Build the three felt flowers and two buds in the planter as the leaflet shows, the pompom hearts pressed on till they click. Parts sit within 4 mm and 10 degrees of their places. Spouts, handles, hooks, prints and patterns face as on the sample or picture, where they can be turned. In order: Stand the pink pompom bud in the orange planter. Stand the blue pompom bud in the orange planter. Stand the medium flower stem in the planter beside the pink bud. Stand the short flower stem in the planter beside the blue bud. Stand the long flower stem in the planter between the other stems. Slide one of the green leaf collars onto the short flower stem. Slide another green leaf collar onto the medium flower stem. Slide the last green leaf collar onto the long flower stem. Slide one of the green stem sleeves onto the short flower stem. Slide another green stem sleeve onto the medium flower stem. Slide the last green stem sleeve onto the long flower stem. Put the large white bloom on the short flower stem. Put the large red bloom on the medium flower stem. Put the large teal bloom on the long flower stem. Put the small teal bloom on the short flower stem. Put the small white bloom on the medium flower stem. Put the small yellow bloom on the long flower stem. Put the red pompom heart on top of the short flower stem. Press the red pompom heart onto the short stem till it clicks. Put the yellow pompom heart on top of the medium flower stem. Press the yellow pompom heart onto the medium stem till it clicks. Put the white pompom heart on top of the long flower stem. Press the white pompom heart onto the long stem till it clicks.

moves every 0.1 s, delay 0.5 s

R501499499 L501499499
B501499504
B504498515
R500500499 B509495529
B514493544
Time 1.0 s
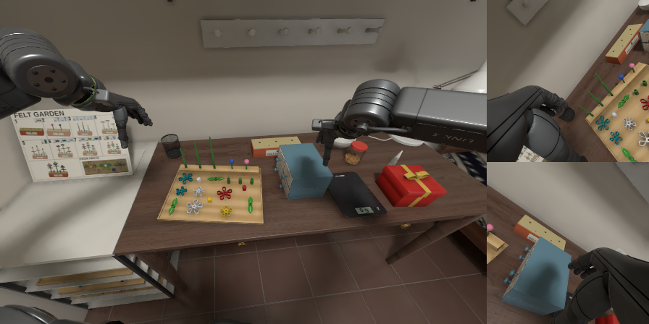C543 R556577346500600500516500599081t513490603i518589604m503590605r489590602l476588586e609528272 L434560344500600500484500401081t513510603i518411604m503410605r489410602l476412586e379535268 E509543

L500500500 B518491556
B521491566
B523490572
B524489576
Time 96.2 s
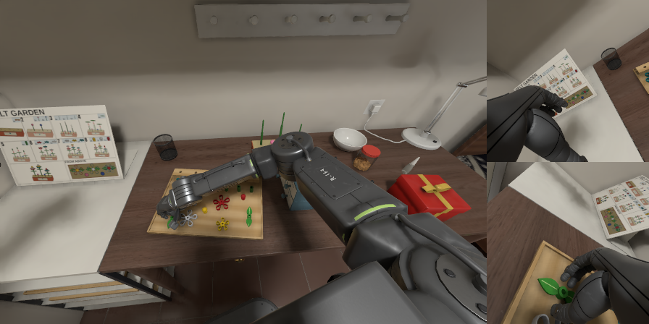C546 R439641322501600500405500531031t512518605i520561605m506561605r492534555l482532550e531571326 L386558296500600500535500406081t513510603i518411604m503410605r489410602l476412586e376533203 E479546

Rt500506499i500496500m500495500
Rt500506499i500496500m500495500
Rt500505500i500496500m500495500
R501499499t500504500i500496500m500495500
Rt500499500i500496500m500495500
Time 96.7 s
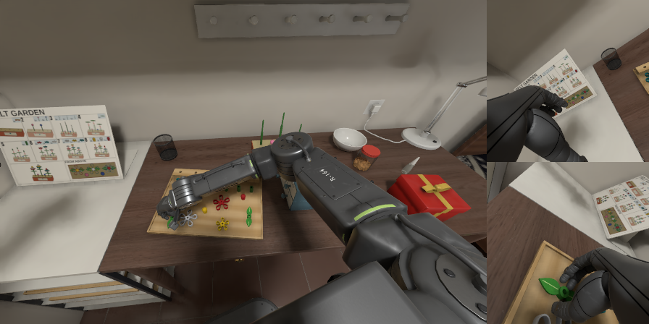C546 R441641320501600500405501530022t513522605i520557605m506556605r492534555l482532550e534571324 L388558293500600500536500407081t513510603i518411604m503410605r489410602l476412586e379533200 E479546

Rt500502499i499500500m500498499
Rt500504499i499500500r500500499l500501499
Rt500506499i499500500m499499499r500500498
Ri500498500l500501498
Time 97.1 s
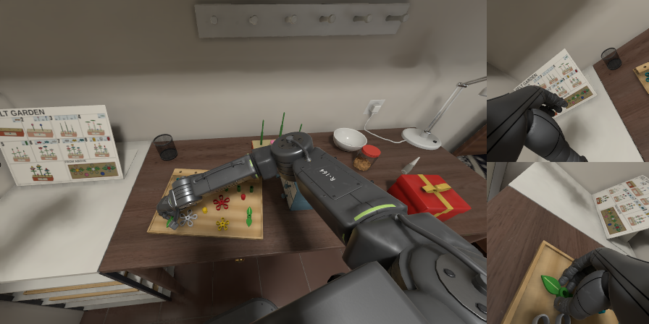C546 R439641322500600500405500531013t513527605i520553605m506551606r492534555l482532550e531571326 L386558296500600500535500406081t513510603i518411604m503410605r489410602l476412586e376533203 E479546

Rr500501498
hold
hold
R502492500500501501500
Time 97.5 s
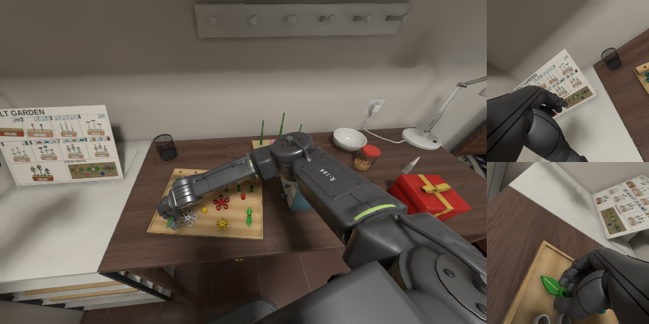C546 R439641322500600500405500531012t513527605i520553606m505550605r492534554l482533549e531571326 L385558296500600500535500406081t513510603i518411604m503410605r489410602l476412586e376533203 E479546

R504485501e503490503
R513476508500502501500e514482507
R524472516501504501500
R536472524501508502500
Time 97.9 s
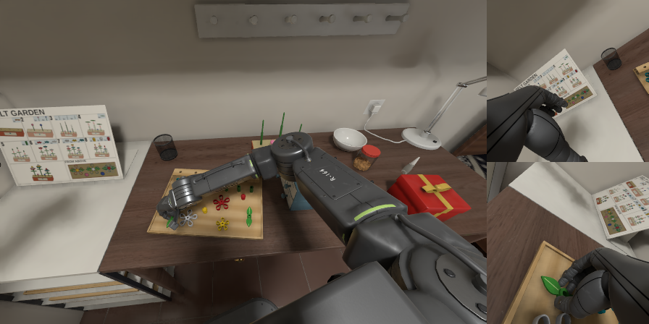C546 R439641322500600500405500531011t512528605i520552606m505550606r492535553l482534548e531571326 L385558296500600500535500406081t513510603i518411604m503410605r489410602l476412586e376533203 E479546

R544473529502513503500
R550475534502515503500
R554477536502516503500e555488501
R556478538502515503500e554486498
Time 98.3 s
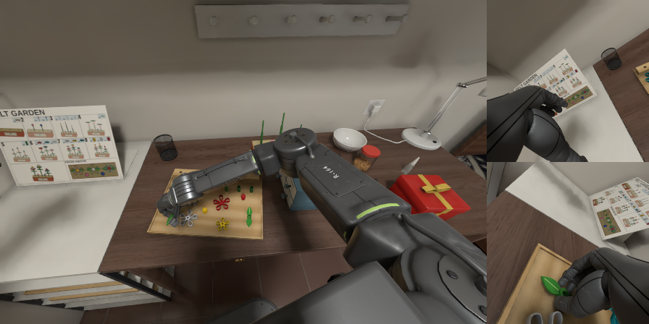C546 R443634325499600501406499534011t512528605i520552606m505550606r492535553l482534548e535567327 L385558296500600500535500406081t513510603i518411604m503410605r489410602l476412586e376533203 E479546

R557479538502515503500e554485495
R557479539502514502500
R558479539502514502500
R558478539502513502500
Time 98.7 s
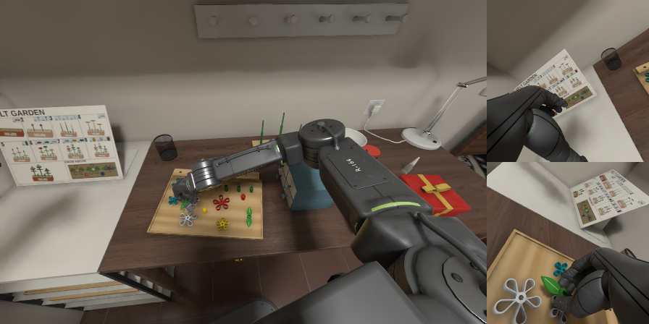C546 R456627335496600503411495546010t512528605i520552606m505550606r492535553l482534548e551563329 L386558296500600500535500406081t513510603i518411604m503410605r489410602l476412586e376533203 E479546

R558479539502513503500
R557480539502514503500e544488482
R557480539502514503500e538487482
R557479539502514502500
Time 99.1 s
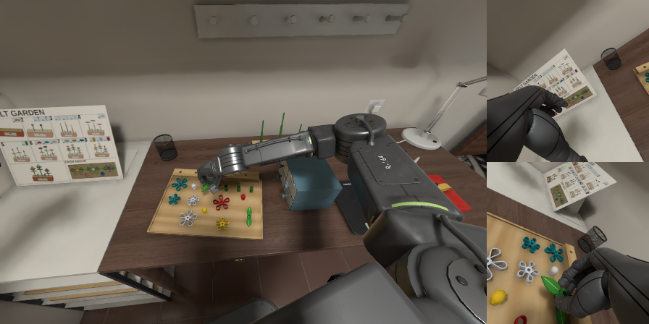C546 R474620348494600506420492560010t512528605i520552606m505550606r492535553l482534548e569559327 L385558296500600500535500406081t513510603i518411604m503410605r489410602l476412586e376533203 E479546

R557480538502514502500
R557480538503514501500
R557480539503513501500
R557480539503513501500
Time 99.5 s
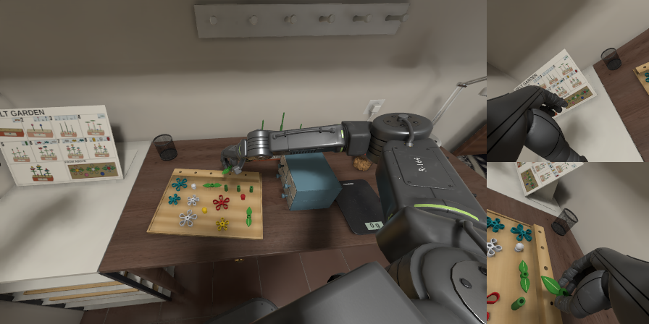C546 R492613360491599509431487571010t512528605i520552606m505550606r492535553l482534548e583555321 L385558296500600500535500406081t513510603i518411604m503410605r489410602l476412586e375533203 E479546

R557480539503514501500
R557480539504514501500e517494487
R557480539504514501500e513495487
R557480539504514501500e510494489
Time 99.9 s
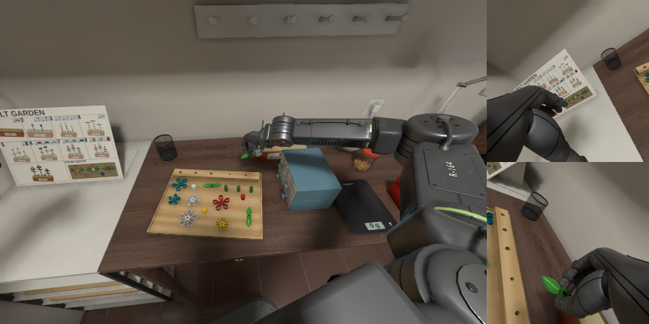C546 R512607375491599513444484581010t512528605i520552606m505550606r492535553l482534548e594553315 L385558296500600500535500406081t513510603i518411604m503410605r489410602l476412586e375533203 E479546

R557481538503514501500e507495493
R557481539504515501500
R556482538504515502500
R553486536504516502500
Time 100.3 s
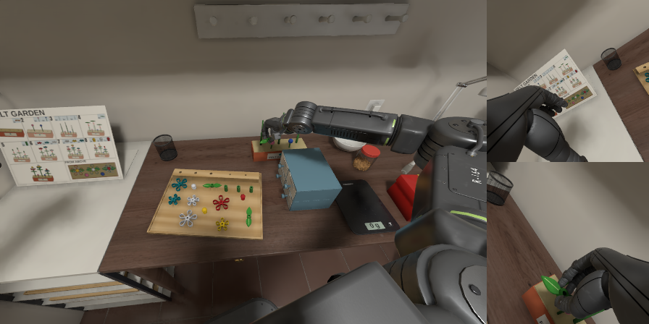C546 R528601386492598518455481587010t512528605i520552606m505550606r492535553l482534548e599551310 L385558296500600500535500406081t513510603i518411604m503410605r489410602l476412586e375533203 E479546

R549491532504516501500
R542501528504513501500
R534508523503509500500
R522514515502505500500
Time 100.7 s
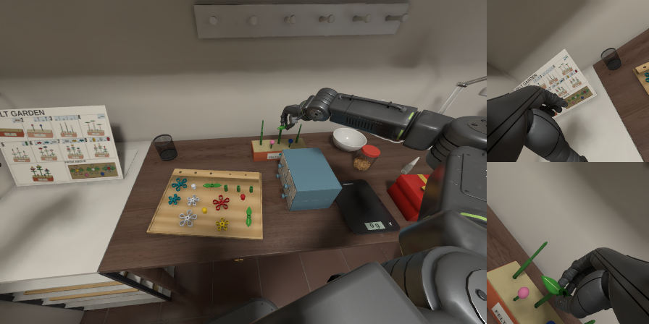C546 R546595399493597522470477593010t512528604i520552606m505550606r492535553l482534548e602550308 L385558296500600500535500406081t513510603i518411604m503410605r489410602l476412586e375533203 E479546

R512515508501503500500
R505511502501502500500
hold
R500501499
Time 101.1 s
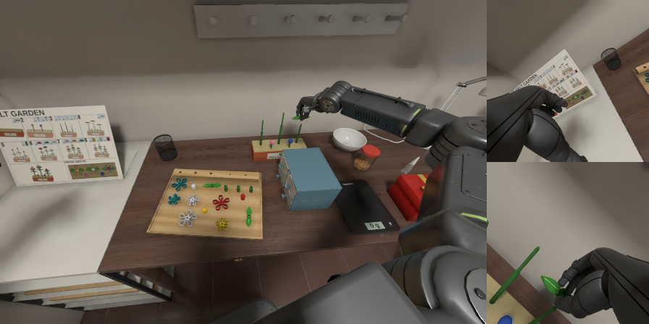C546 R561594409495596526485473595010t512528604i520552606m505550606r492535553l482534548e601550309 L385558296500600500535500406081t513510603i518411604m503410605r489410602l476412586e375533203 E479546

hold
hold
hold
hold
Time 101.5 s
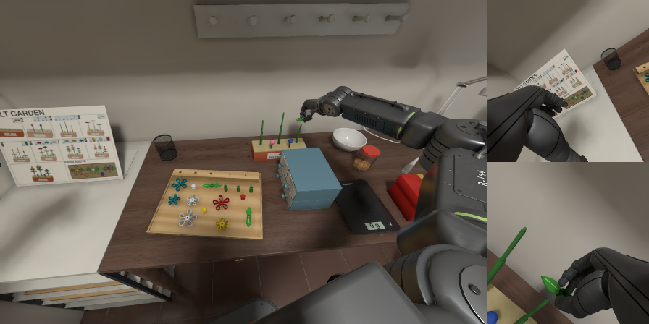C546 R564598411496596527487472595010t512528604i520552606m505550606r492535553l482534548e600552309 L385558296500600500535500406081t513510603i518411604m503410605r489410602l476412586e375533202 E479546

R499499498
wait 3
R498504499
R496508499501500500500
R496510499
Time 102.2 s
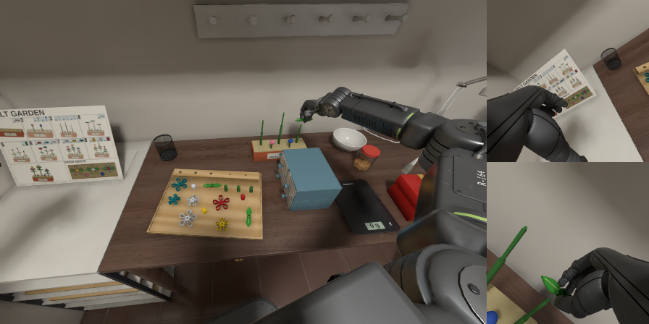C546 R564598411496596528487472595010t512528604i520552606m505550606r492535553l482534548e600552309 L385558296500600500535500406081t513510603i518411604m503410605r489410602l476412586e375533203 E479546

R497509499
R498506499
R499505499
hold
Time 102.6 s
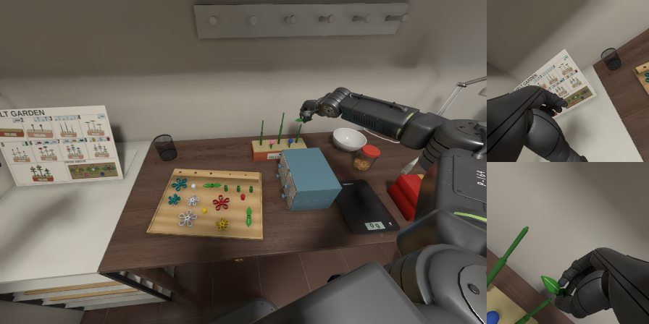C546 R563599411496596528487472595010t512528604i520552606m505550606r492535553l482534548e600552310 L385558296500600500535500406081t513510603i518411604m503410605r489410602l476412586e375533203 E479546

R500503498
R500502497
R501502497
hold
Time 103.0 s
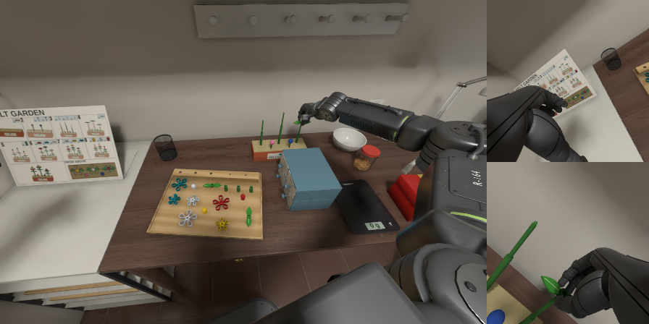C546 R562602411496596528487471595010t512528604i520552606m505550606r492535553l482534548e599553310 L385558296500600500535500406081t513510603i518411604m503410605r489410602l476412586e375533203 E479546

R500501499
hold
R500500501
R500500502497500499500e494495506
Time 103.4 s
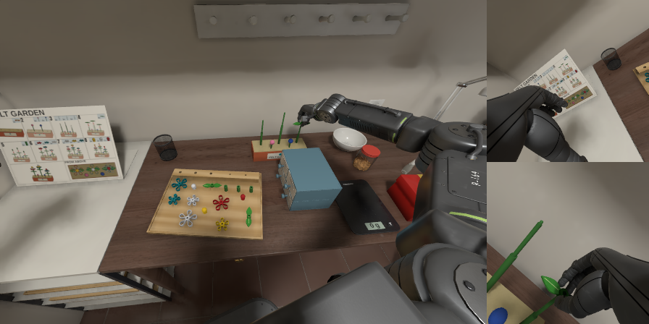C546 R562603411496596528487471595010t512528604i520552606m505550606r492535553l482534548e599554310 L385558296500600500535500406081t513510603i518411604m503410605r489410602l476412586e375533203 E479546

R500500503493500499500
R500500504487500498500
R499501503483500497500
R498500502486500498500
